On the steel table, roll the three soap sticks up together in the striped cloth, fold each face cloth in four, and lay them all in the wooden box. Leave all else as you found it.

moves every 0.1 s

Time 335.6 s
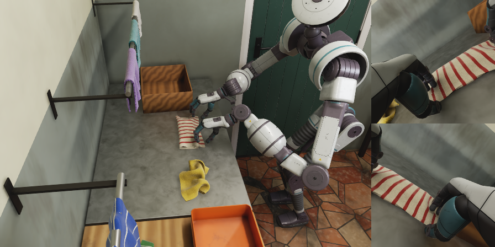C537 R520766625463593497408462491036t522530653i530586655m506586655e611753732 L524764573462592496592538510037t521471653i530413655m506413654e648763500

R500487502 L501486501
R500482502500500498500 L501481501500500501500
R500478503500500498500 L501480502500500502500
R500476503500500498500e486491501 L501482503499500502500e492498499
R499475503500500498500 L501485504499500502500
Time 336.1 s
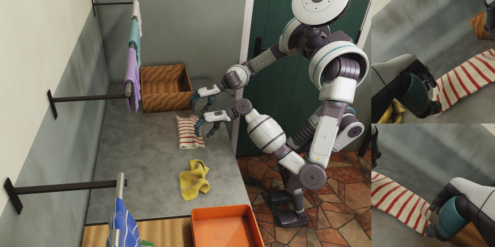C537 R520755626465594496407465491036t522530653i530586655m506586655e606750732 L525755574460591496591541509037t521471653i530413655m506413654e644762500

R496473504500500498500 L500488506500500502500
R493471504 L500491508
R489468505500500498500e480486498 L500493512500500502500
R486465506e477483498 L500494515
R484465506 L500495517499500502500
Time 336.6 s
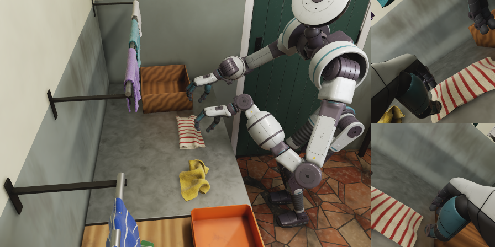C537 R515739629468595496406468491036t522530653i530586655m506586655e597744732 L525750579457590496590543509037t521471653i530413655m506413654e641763504

R484467506500500499500 L499495517
R485469505 L499496518500500502500
R485471505500500499500 L498498518
R486474506 L498500519500500501500e492504514
R486474506 L498500520e491504514
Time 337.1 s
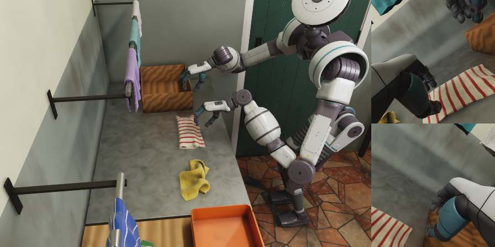C537 R507723632469595497405469491036t521530653i530586655m506586655e587737729 L524749589454589495588546509037t521471653i530413655m506413654e636767512

R486477506 L498500522500501501500e491505516
R486479505 L498501522e492506517
R489483504 L498500518500500501500e493504515
R492487503 L499500513
R496494502 L500500507
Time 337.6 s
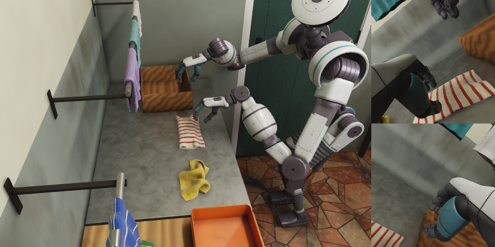C537 R502714634470595497405469491036t522530653i530586655m506586655e582732728 L523749598453588495588547509037t521471653i530413655m506413654e632769520

hold
hold
hold
Lt505497500i500495500m500499501
Lt536481497i502472500m500483504
Lt559457482i504444491m499452503
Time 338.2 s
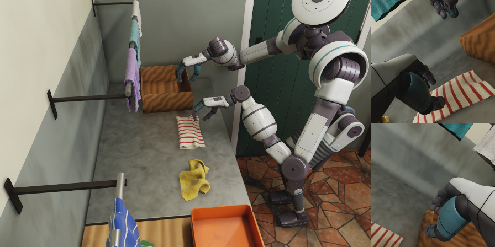C537 R501714634469595497405469491036t522530653i530586655m506586655e582731728 L523749598453588495588547509042t546460653i531394656m506402658e632769520

Lt556436461i507425470m500417484
Lt523428448i506444469m501423471
Lt492443456i503473480m501453471
Lt483469477i501491491m501482484
Lt487488492i500495494m500493492
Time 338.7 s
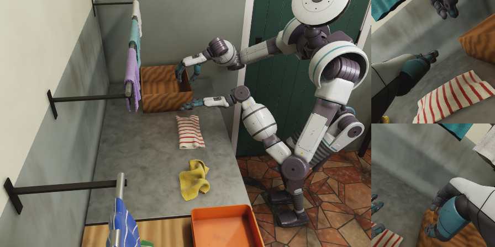C537 R501714634469595497405469491036t522530653i530586655m506586655e582731728 L523749598453588495588547509035t577375593i537326623m506313628e632769520

Lt493496498
L499505500
L498512501500500501500
L496520501
L495526501500500501500
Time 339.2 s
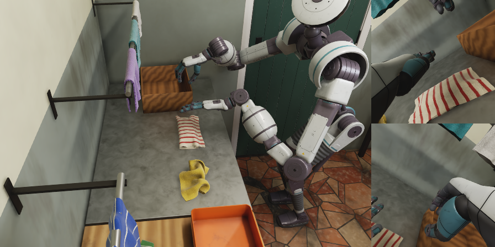C537 R501714634469595497405469491036t522530653i530586655m506586655e582731728 L522755599453588495587548509035t572372592i537323620m506311625e635770520

L494530500500500502500e512503496
L495533500e513502495
L495532500e512503497
L495530501500500501500e511503500
L497526501
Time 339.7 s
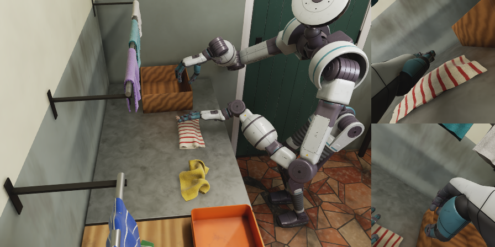C537 R501714634469595497405469491036t522530653i530586655m506586655e582731728 L519771599451587495587549509035t572372592i537323620m506311625e641772519

L498520500500500501500
L499516500
L500514500
L500513500
L500512500
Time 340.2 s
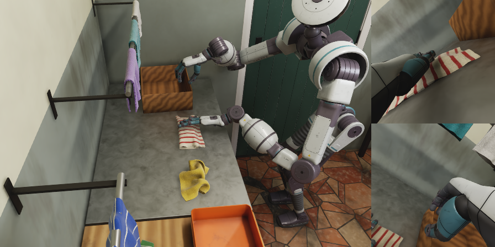C537 R501714634469595497405469491036t522530653i530586655m506586655e582731728 L518779599450587495586550509035t572372592i537323620m506311625e645773520

L500510500
L500508500e501499497
L500506500
L500504500
L500503500
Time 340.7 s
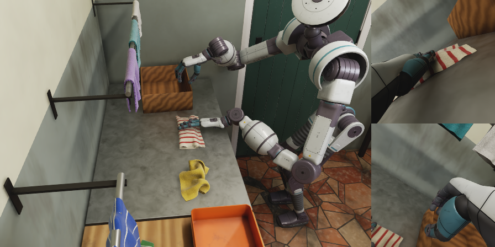C537 R501714634469595497405469491036t522530653i530586655m506586655e582731728 L518782599450587495586550509035t572372591i537323620m506311625e645773520

hold
hold
L500502500
L501503500
L501504500
L501505500
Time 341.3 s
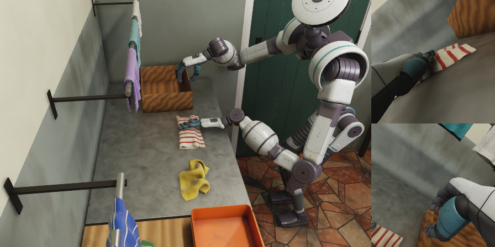C537 R502714634469595497405469491036t522530653i530586655m506586655e582731728 L519783599450586495586550509034t572371590i537323620m506311625e646773520

L501505500t501501502
L502504500
L505504500t501502503i501500500
L508504501t500502504
L510504501
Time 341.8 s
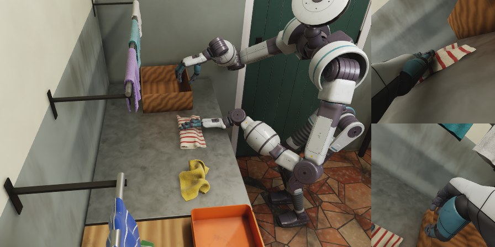C537 R502714634469595496405469491036t522530653i530586655m506586655e582731728 L521783600449586496586551510034t572371591i538323619m506310625e648773519

L512504501
L513504501t500502504
L514504501t502503503
L514502501t500501502i499500500e507500496
L515501501t498500501i499501502m500501502
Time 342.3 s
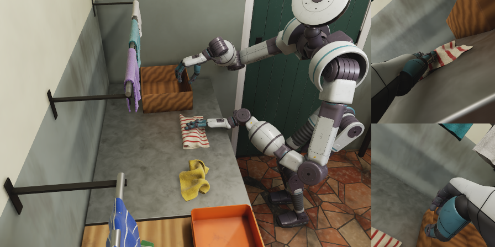C537 R501714634469595496405469491036t522530653i530586655m506586655e582731728 L528784600450586496586551509038t574374595i538321617m506310625e653774519

L514501501499500499500t496497498
L513501502t499498498i500503503m500500501
L510501501t501499498i500503504m500501501
L507502501t502500499i500503503
L504502501i500503503
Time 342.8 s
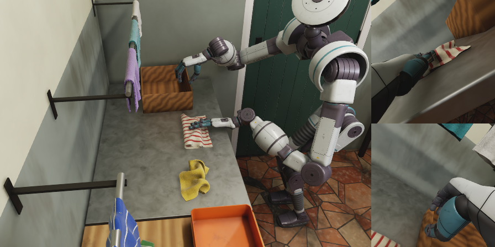C537 R501714634469595496405469491036t522530653i530586655m506586655e582731728 L533783601449586495586551509037t574373592i538322619m506309624e657774518

Lt501500499m500502502
hold
Lt499499500
L500501500t498499500m501503503
L499498500
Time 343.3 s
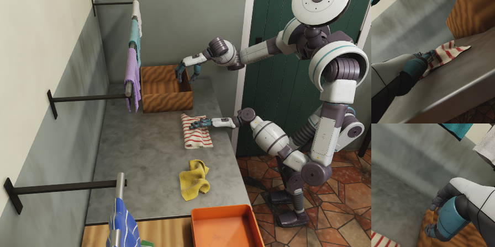C537 R501714634469595497405469491036t522530653i530586655m506586655e582731728 L534783601449586495586551509036t574372592i537323620m506310625e658775518

L498493500t497499500
L497487500500500498500e488498499
L495482500500500497500t501500500i500499500m499500500
L493478500500501496500t501500500i500499499m499499499
L490477499501500494500i500499499
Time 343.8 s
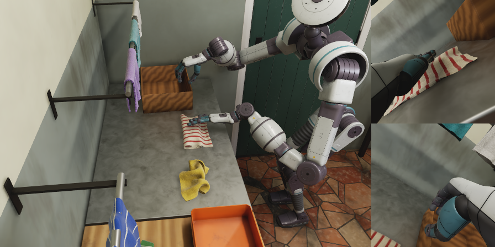C537 R501714634469595497405469491036t521530653i530586655m506586655e582731728 L532775601454589495588546509034t574372591i537324622m506311627e652774518

L481472498501500491500i500498497m500499499
L473468498502500487500t499500500i500497496e450491513
L467466497502500483500t500501500e439486517
L465469497502500482500t499500500e438483520
L469474498502500483500e446483520
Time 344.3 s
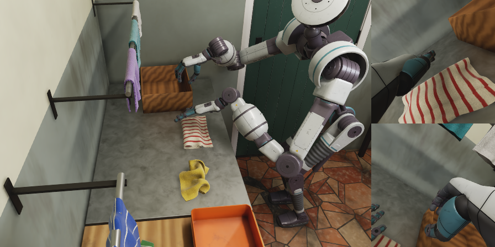C537 R501714634469595497405469491036t522530653i530586655m506586655e582731728 L517760599479598498597521509034t572372591i537325623m506311626e626769526

L475481498502499486500e457484518
L480487498501499488500
L483491498501500490500
L486494500501500492500
L490496499501500495500
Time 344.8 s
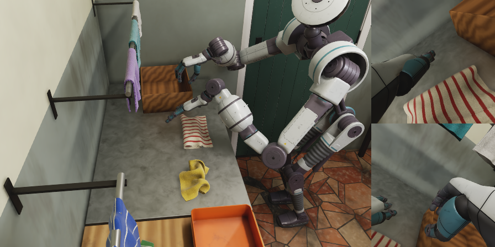C537 R501714634469595497405469491036t522530653i530586655m506586655e582731728 L509755599499600500599501510034t572372592i537325623m506311626e609761533

L495498500
L499499499500500499500
hold
L500500500
Lt501500500i500499499
Lt513509505i499505505m500503503
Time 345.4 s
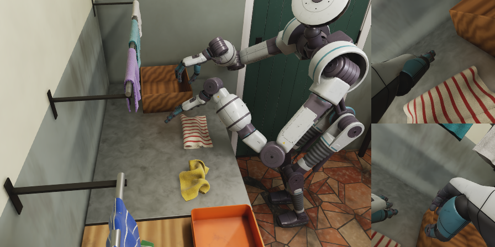C537 R501714634469595497405469491036t522530653i530586655m506586655e582731728 L508754599500600500600500510034t573372592i537325623m506311626e607760534

Lt527539525i496520518m500515514
Lt517574546i494534525m500533523
Lt475601555i495534522m500546523
Lt429602536i497521511m500538513
Lt437563515i499513505m500523505
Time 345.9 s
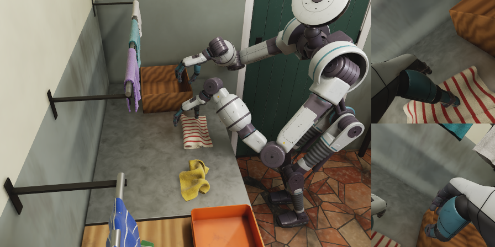C537 R501714634469595497405469491036t522530653i530586655m506586655e582731728 L508754599500600500600500510108t548493656i530365651m506363654e607760534

Lt460534498m500510501
Lt486514497
Lt492507498i500501501
hold
hold
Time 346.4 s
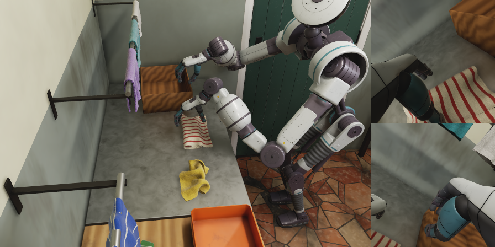C537 R501714634469595497405469491036t522530653i530586655m506586655e582731728 L508754599500600500600500510119t521514652i530370653m506369654e607760534

L499503500t500498500i500507501m500503500
L498507499t500496501i500505501m500506500
L498510499t500495501i500504500
L498511499t500495501i500502500m500505500
L498511499t500492502i500504501m500501501
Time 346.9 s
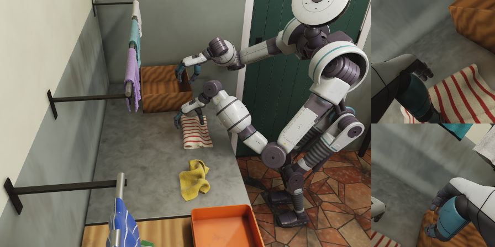C537 R501714634469595497405469491036t522530653i530586655m506586655e582731728 L507759598500600500600500510110t522507653i530377655m506376654e608761534

L499510499t500498500i500501500m500501500
L500509500m500502500
L500510500
L500510500
L500510500
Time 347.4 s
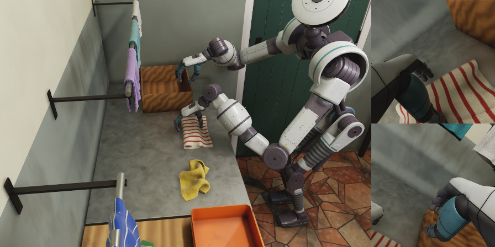C537 R501714634469595497405469491036t522530653i530586655m506586655e582731728 L507764598500600500600500510108t522506653i530378655m506378655e611763534

L500508500
L500508500
L500506501
L500504501
L500502500
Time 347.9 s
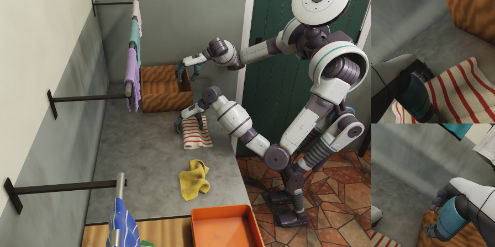C537 R501714634469595497405469491036t522530653i530586655m506586655e582731728 L507767598500600500600500510108t522506653i530378655m506378655e612764534

hold
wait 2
Lt500496500i500504500m500503500
Lt500492500i500507500m500507500
Lt500490500i500510500m500510500
Lt500490500i500510500m499510500
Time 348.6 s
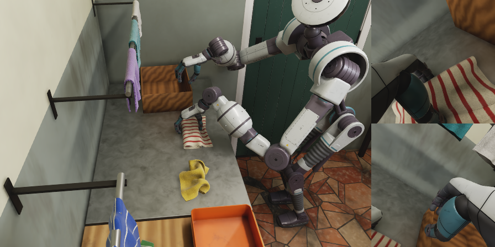C537 R501714634469595497405469491036t522530653i530586655m506586655e582731728 L507767598500600500600500510094t522499653i530386655m506385655e612764534

Lt500489500i500510500m499510500
Lt500488500i500511500m500511500
Lt500499500i500501500m500507500
Lt500491501i500504501m500502500
Lt500484500i500508500m500503499
Lt500478500i500512500m500506499
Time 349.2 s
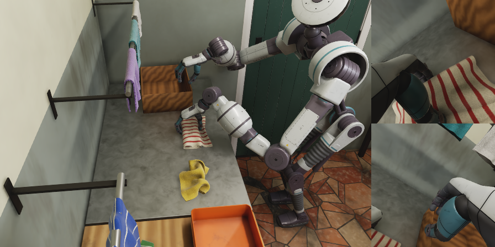C537 R501714634469595497405469491036t522530653i530586655m506586655e582731728 L507767598500600500600500510087t522497653i530390655m506390655e612764534

Lm500506499
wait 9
L500498500
L500496500500500501500
L501494500
L501492500500500501500
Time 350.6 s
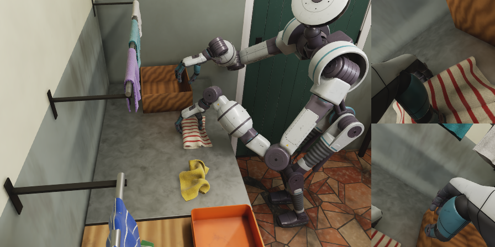C537 R501714634469595497405469491036t522530653i530586655m506586655e582731728 L507766598499600500600501510086t522497653i530390655m506390654e612764533

L501490500499500501500
L501488501499500502500e495496497
L501487501
L501487500500500502500
L501486500500500502500
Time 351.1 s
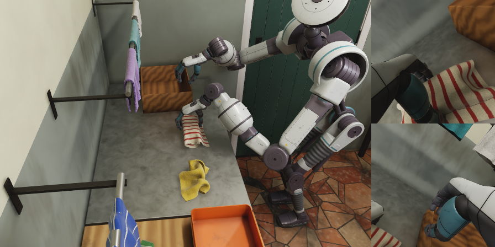C537 R501714634469595497405469491036t521530653i530586655m506586655e582731728 L508760598496600499599504510086t522497653i530390655m506390654e611763533

L501486500500500502500
L501484500500500503500
L502483500500500504500
L502481500499500505500
L502480501499500505500
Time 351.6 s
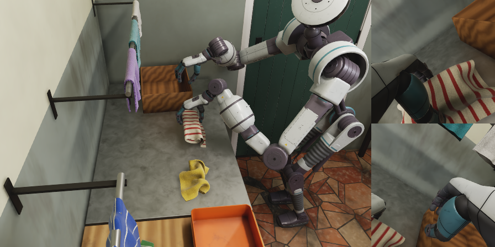C537 R501714634469595496405469491036t522530653i530586655m506586655e582731728 L508751598489599499599511510086t522497653i530390655m506390654e610762532

L502481501499500505500
L502482500499500505500
L502483500500500504500
L501484500500500504500
L501487500500500503500e497496496
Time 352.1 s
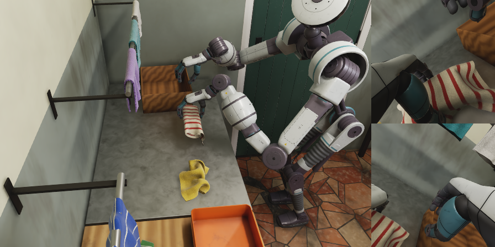C537 R501714634469595496405469491036t522530653i530586655m506586655e582731728 L509743598481598498598519510086t522497653i530390655m506390654e609761531

L501490500499500502500
hold
Lt501484499i500511499m500508500
L500502500500500500500t500488499i500510499m500510500
Lt499505500i500501500m500500501
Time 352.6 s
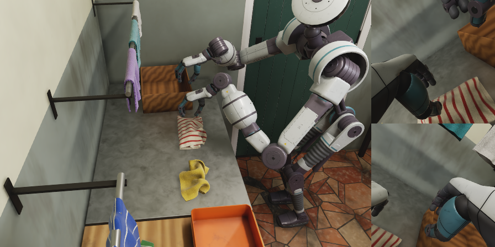C537 R501714634469595497405469491036t521530653i530586655m506586655e582731728 L509741598480598498597521510045t522471652i530409654m506402654e608760531

Lt499505501i500499501m500500501
Lm500502501
Lm500505500
Lm500506500
hold
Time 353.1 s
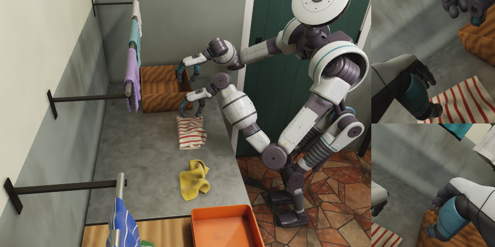C537 R501714634469595497405469491036t522530653i530586655m506586655e582731728 L509741598480598498597521510051t521477653i530406655m506406655e608760530

hold
hold
hold
hold
Re503511490
Re505522480
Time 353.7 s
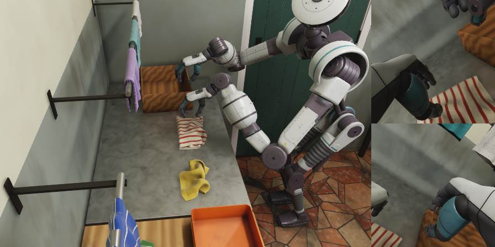C537 R501714634469595496405469491036t521530653i530586655m506586655e582733727 L509741598480598498597521510050t521477653i530406655m506407655e608760530

Re506527474
Re507527473
Re507525471
Re506519477
hold
